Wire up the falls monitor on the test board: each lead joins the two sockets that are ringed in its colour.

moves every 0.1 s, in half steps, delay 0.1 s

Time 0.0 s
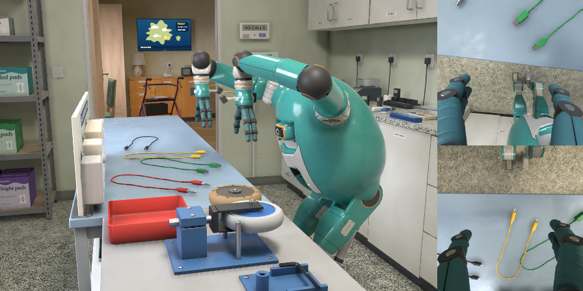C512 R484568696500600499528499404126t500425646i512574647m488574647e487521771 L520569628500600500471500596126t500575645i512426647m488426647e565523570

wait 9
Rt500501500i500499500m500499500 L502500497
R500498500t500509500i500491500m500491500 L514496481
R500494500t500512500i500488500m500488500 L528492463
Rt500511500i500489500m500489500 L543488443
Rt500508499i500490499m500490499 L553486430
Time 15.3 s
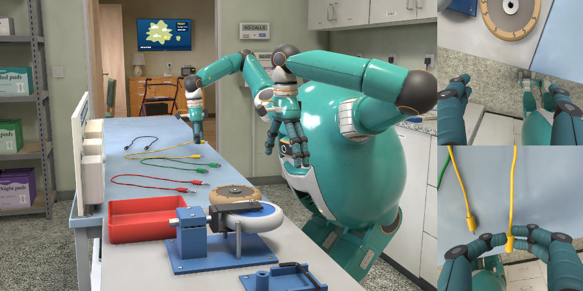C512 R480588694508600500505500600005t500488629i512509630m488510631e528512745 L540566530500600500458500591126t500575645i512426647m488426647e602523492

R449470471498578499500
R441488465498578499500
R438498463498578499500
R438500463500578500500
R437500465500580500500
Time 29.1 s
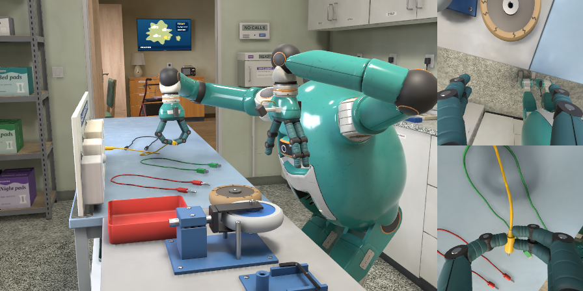C512 R459581643504600492592500539005t500488628i512510629m488511630e480542719 L540566530501600500458500591126t500575645i512426647m488426647e602523492

R457500420500580500500e462508424
R456502419500580500500e468502423
R457500417499580502500
R457500417499580502500
R456502419499580502500
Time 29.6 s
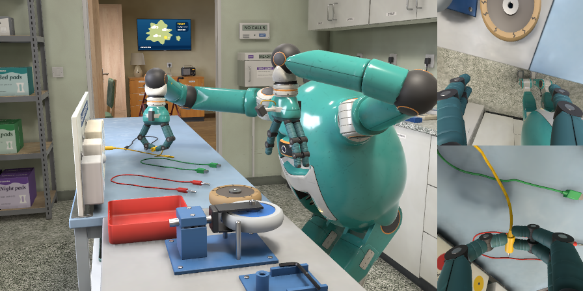C512 R448581620497600492593500464005t500488628i512510629m488511630e469545696 L540565530500600500458500591126t500575645i512426647m488426647e602523492

R456500419498580499500
R456500419498580499500
R455506423499572502500
R453512429499560502500
R453522447499540502500
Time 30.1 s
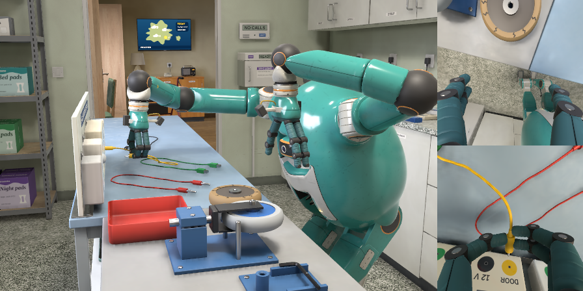C512 R435583598493600496547500411005t500488628i512510629m488511630e467544670 L540566530500600500458500591126t500575645i512426647m488426647e602523492

R454530468499518502500
R465526486
R484512495
hold
hold
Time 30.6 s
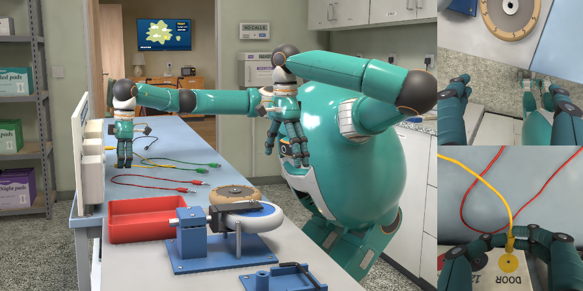C512 R427588591492600497534499406005t500488628i512510629m488511630e469545657 L540566530500600500458500591126t500575645i512426647m488426647e602523492

hold
hold
R497500500
R494500498
R491500498
R490502497502498501500
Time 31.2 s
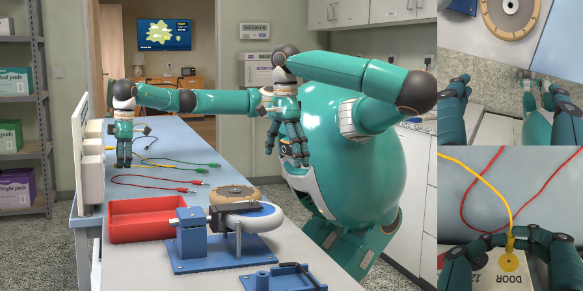C512 R427588591492600496535499406005t500488628i512510629m488511630e469544657 L540566530500600500458500591126t500575645i512426647m488426647e602523492

R490502497
R490500497
R490498497
R490500497
R490500497
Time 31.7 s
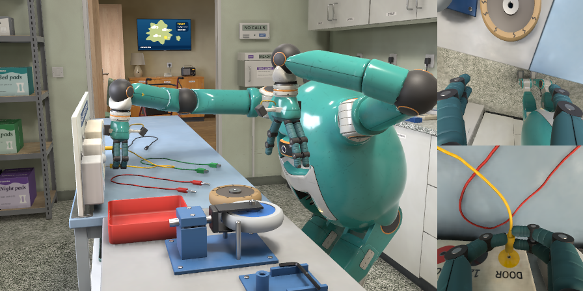C512 R424588590492600497535500406005t500488628i512510629m488511630e469544654 L540566530500600500458500591126t500575645i512426647m488426647e602523492

R490500497
R488498499
R487498498
R487500498
R484500498499500502500
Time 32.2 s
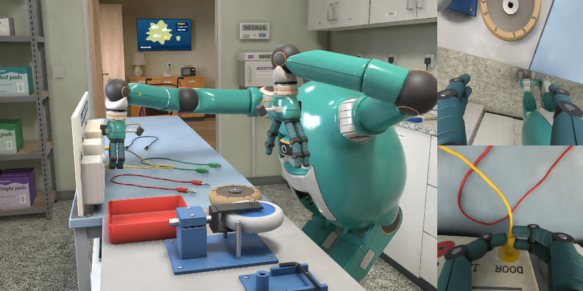C512 R421588590492600497536500407005t500488628i512510629m488511630e471543650 L540565530500600500458500591126t500575645i512426647m488426647e602523492

R481500498
R481500498
R480500497
R477500498
R496504499500500500500
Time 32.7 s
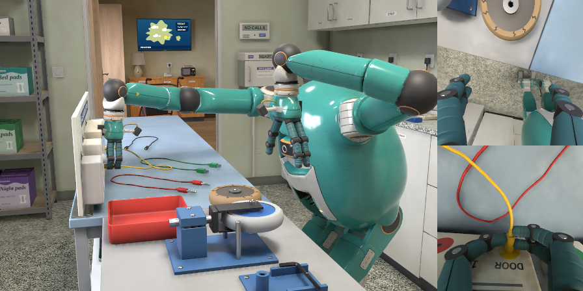C512 R420588589492600497536500407005t500488628i512510629m488511630e472542647 L541565530500600500458500591126t500575645i512426647m488426647e602523492

R497502500
R496502499500500500500
hold
hold
hold
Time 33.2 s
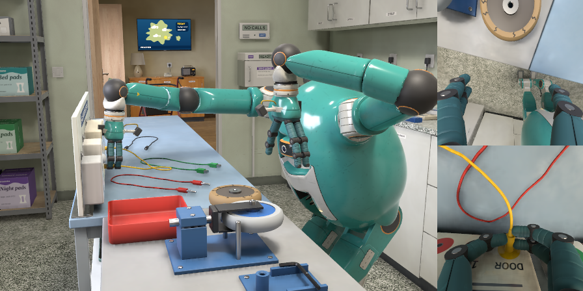C512 R420588589492600497536500407005t500488628i512510629m488511630e471543649 L540565530500600500458500591126t500575645i512426647m488426647e602523492

R498502499
hold
hold
hold
R500500500
hold
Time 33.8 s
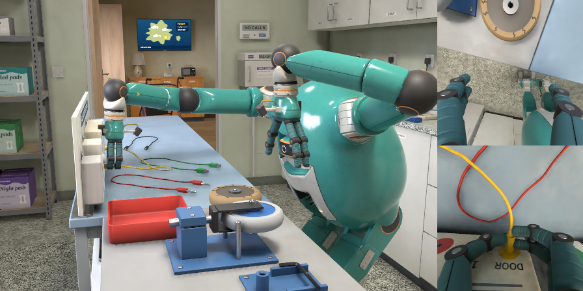C512 R420588589492600497536500407005t500488628i512510629m488511630e471543649 L540565530500600500458500591126t500575645i512426647m488426647e602523492

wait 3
Rt500517488i500485492m500483490
Rt500510494i500493496m500491494
Rt500499500i500503500m500502499
Rt500494501i500507501m500506500
Rt500493501i500507501m500506500
Ri500506501m500506500
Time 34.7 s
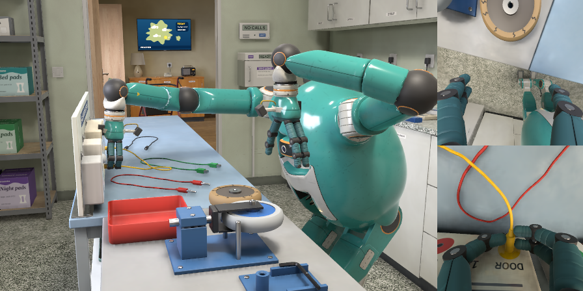C512 R420588589492600497536500407012t500485629i512514630m488514630e471543649 L540566530500600500458500591126t500575645i512426647m488426647e602523492

Ri500502501m500502500
Rt500500501
R502488501i500499500
R508462503t500501500
R524448505500490500500
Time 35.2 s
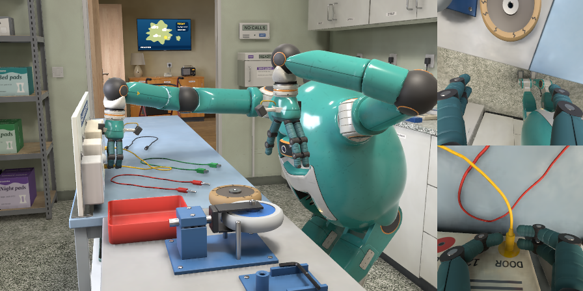C512 R420586589492600497536500407019t500481630i512517631m488517630e471542649 L540566530500600500458500591126t500575645i512426647m488426647e602523492

R553460510500464500500
R570480510500442500500
R572496507500430500500
R572504501501422498500
R570510497501420498500
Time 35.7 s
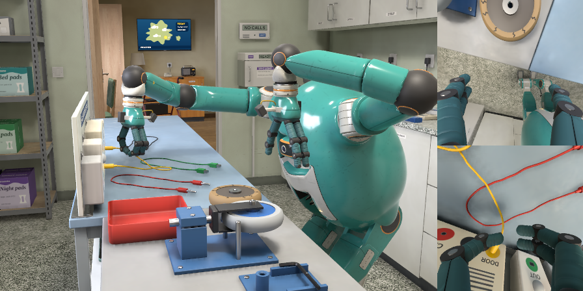C512 R436579591493600493574500432018t500482629i512517631m488517630e468541661 L540566530500600500458500591126t500575645i512426647m488426647e602523492

R569510495500422500500
R568512493500422500500
R568510493501422498500
R569512492503420500500
R569510492502420501500
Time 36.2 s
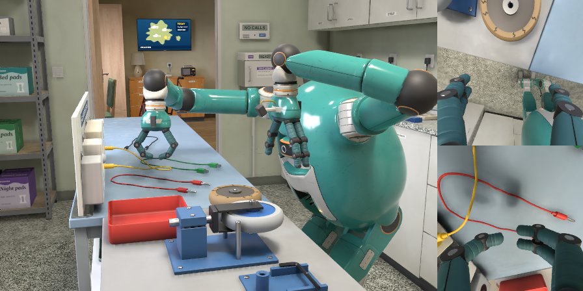C512 R455581590500600491600500501018t500482629i512517631m488517630e467544667 L540566530500600500458500591126t500575645i512426647m488426647e602523492

R569510492500422500500e500496500
R568510493500422500500e501490496
R568510493501422498500e501498488
R566510492501424498500
R560510493500430500500
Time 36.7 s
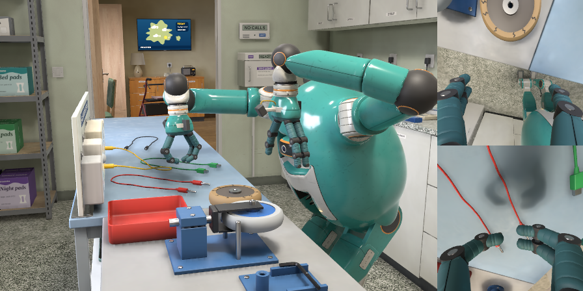C512 R474584589506600494572500570018t500482629i512517631m488517630e467544666 L540566530501600500458500591126t500575645i512426647m488426647e602523492

R552508494500440500500
R541506496500452500500
R527504498500468500500
R511502498
hold
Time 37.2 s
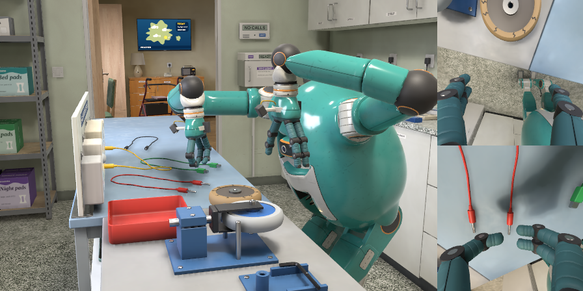C512 R485586588508600497534500594018t500482629i512517631m488517630e468546661 L540566530500600500458500591126t500575645i512426647m488426647e602523492

R500500500500500500500
hold
R497504500t500495500i500505500m500505500
R493514502
R489526504
R488538506
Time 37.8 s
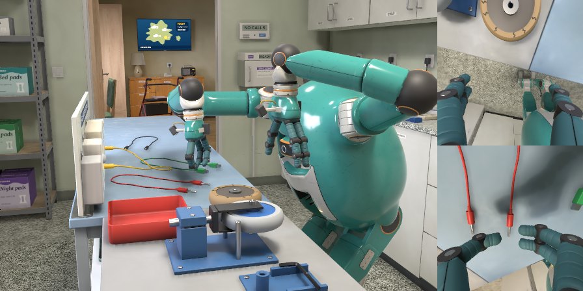C512 R484588588508600497534500594026t500478630i512521631m488521630e468547662 L540566530500600500458500591126t500575645i512426647m488426647e602523492

R488544506501500498500
R489546504
R492542504
R496532502
R500518500
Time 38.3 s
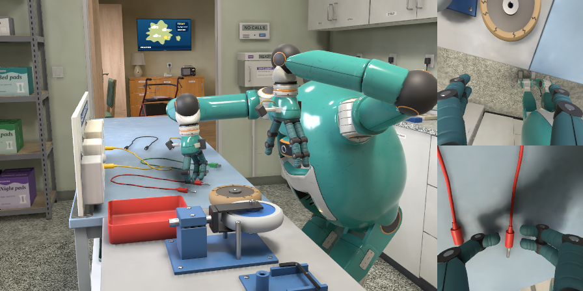C512 R482599589508600497534499594028t500477629i512522631m488522631e467553664 L540566530500600500458500591126t500575645i512426647m488426647e602523492

R500508500
R500504500
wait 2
Rt500506500i500496501m500495500
R501504498
Rm500495500
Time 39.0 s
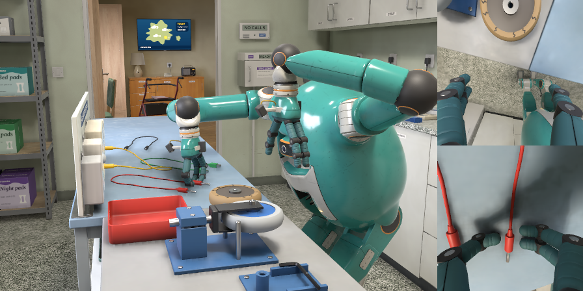C512 R482601589508600497534500594024t500479629i512520629m488520631e467554664 L540566530500600500458500591126t500575645i512426647m488426647e602523492

Rt500503500i500496501m500495500
Rt500502500m500495500
Rt500502500i500496501m500495500
R500502500t500503500i500496501m500495500
Rt500503500m500495500
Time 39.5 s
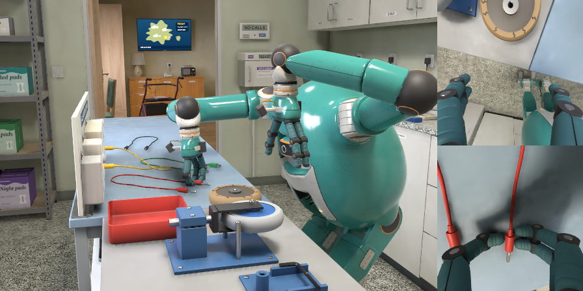C512 R482601589508600497534500594013t500484629i512514629m488513631e467554664 L540566530500600500458500591126t500575645i512426647m488426647e602523492

Rt500503500i500496501m500495500
Rt500498500i500496501m500500499
Rt500502499i500499500m500497498
Rt500511493i500494496m500491494
Rt500519488i500489493m500485491
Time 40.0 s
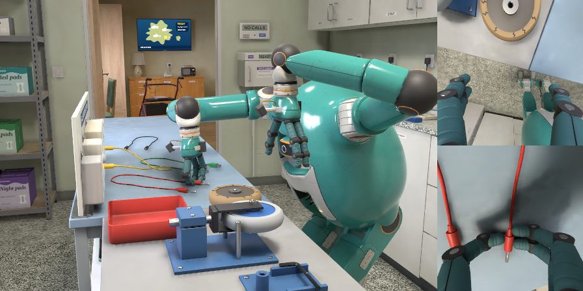C512 R482601589508600497534500594009t500485629i512511630m488511631e467554664 L540566530500600500458500591126t500575645i512426647m488426647e602523492

Rt500520486i500485491m500482489
hold
hold
Rt500518487
Ri500485492
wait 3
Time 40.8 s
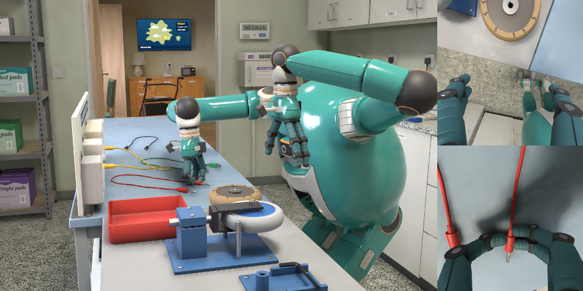C512 R482601589508600497534500594005t500488628i512510629m488510630e467555664 L540566530500600500458500591126t500575645i512426647m488426647e602523492

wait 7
R500488500500502500500
R500460500500504500500
R497436500498520499500
R495424504498550499500
R480432513500574500500
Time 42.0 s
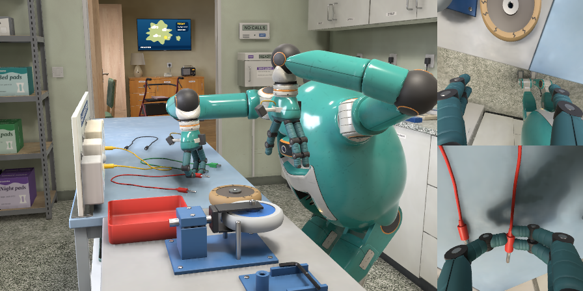C512 R482593589508600496540500591005t500488628i512510629m488510630e467551664 L540566530500600500458500591126t500575645i512426647m488426647e602523492

R459448524500580500500
R443470535501580498500
R434488541501580498500
R430498543500582500500
R430502543500582500500
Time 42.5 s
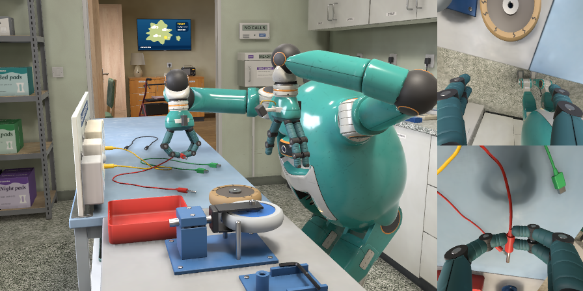C512 R470581596504600492591500541005t500488628i512510629m488510630e467543673 L540566530500600500458500591126t500575645i512426647m488426647e602523492

R431502541500580500500
R431502541500580500500
R431502541500580500500
R431502541500580500500
R431502541500580500500
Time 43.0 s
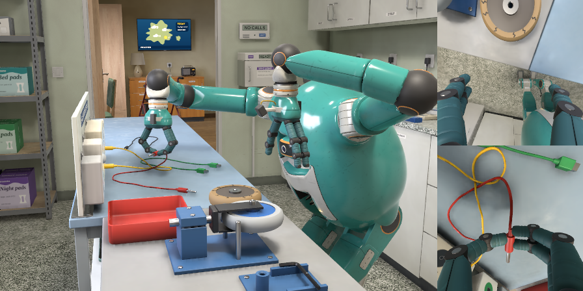C512 R450582607497600492594500465005t500488628i512510629m488510630e467542683 L540566530500600500458500591126t500575645i512426647m488426647e602523492

R433502539500580500500e504488515
R432506537500578500500
R435510529500570500500
R442522517500554500500
R449528504502526501500
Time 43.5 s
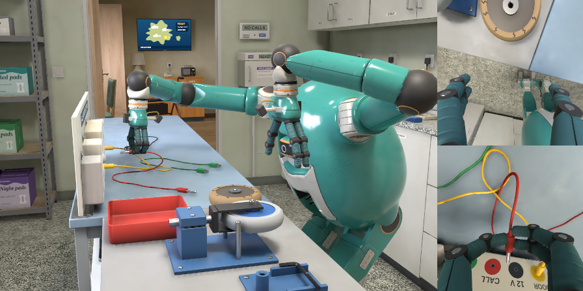C512 R431583617493600496546499411005t500488628i512510629m488510630e468541686 L540566530500600500458500591126t500575645i512426647m488426647e602523492

R463528499
R483516500499500502500
hold
hold
hold
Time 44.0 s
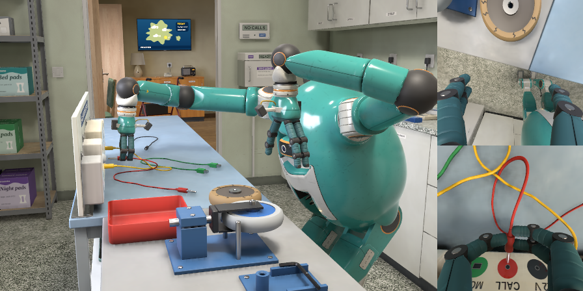C512 R423588618492600497535500406005t500488628i512510629m488510630e467543683 L540566530500600500458500591126t500575645i512426647m488426647e602523492

hold
hold
R497498500501498498500
R494498498
R492498497500498497500
R494498498500498497500
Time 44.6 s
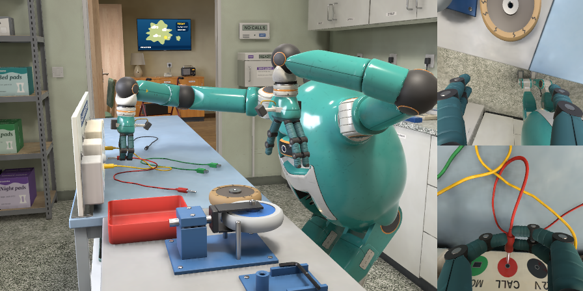C512 R423588618493600497535500406005t500488628i512510629m488510630e467543682 L540566530500600500458500591126t500575645i512426647m488426647e602523492

R491498498501498498500
R490498497
R490498497
R490500497
R488500499
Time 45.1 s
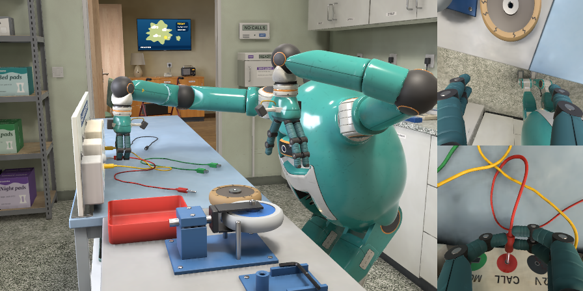C512 R421588617494600497537500407005t500488628i512510629m488510630e467543679 L540566530500600500458500591126t500575645i512426647m488426647e602523492

R488500499
R490500497
R490500497
R487500498
R487500498
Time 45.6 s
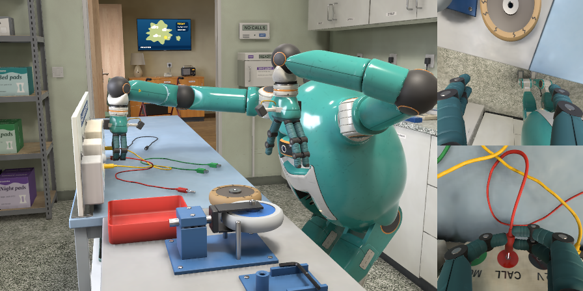C512 R418588616494600497537500407005t500488628i512510629m488510630e467543676 L540566530500600500458500591126t500575645i512426647m488426647e602523492

R487500498
R487500498
R485500496
R482500497
R482500497
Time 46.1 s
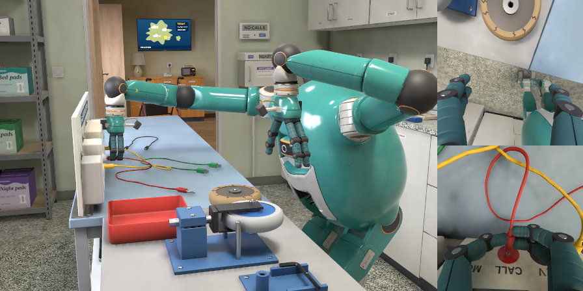C512 R415588616494600497537500407005t500488628i512510629m488510630e467542673 L540565530500600500458500591126t500575645i512426647m488426647e602523492

R482500497
R482500497
R482500497
R478500496
R475500496
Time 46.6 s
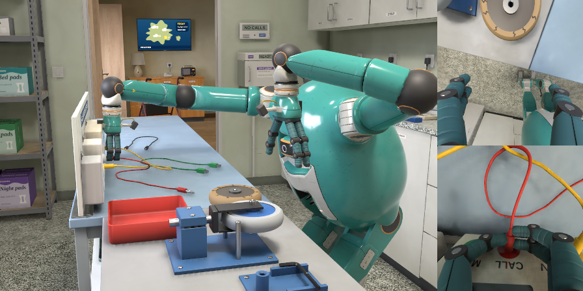C512 R413588615495600498537500407005t500488628i512510629m488510630e467542670 L541565530500600500458500591126t500575645i512426647m488426647e602523492

R496502499500500500500
hold
R496502499
hold
hold
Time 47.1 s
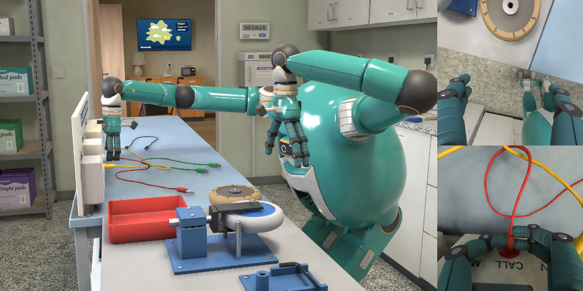C512 R413588615495600498537500407005t500488628i512510629m488510630e467542671 L540565530500600500458500591126t500575645i512426647m488426647e602523492

hold
R498502499
hold
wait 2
R500500500
hold
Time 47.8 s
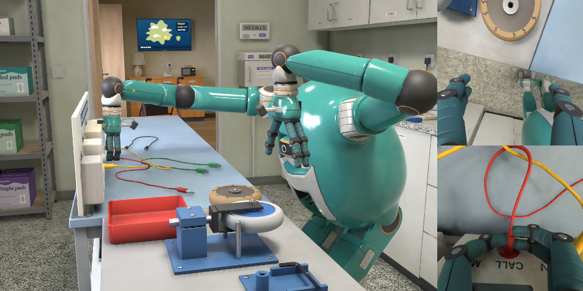C512 R413588615495600498537500407005t500488628i512510629m488510630e467542671 L540566530500600500458500591126t500575645i512426647m488426647e602523492

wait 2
Rt500519487i500484491m500481489
Rt500516489i500487493m500484491
Rt500506496i500496497m500494496
Rt500497500i500505500m500504499
Rt500494501i500507501m500507500
Rt500494501i500507501m500507500
Rt500495501i500504501
Rt500498500m500502500
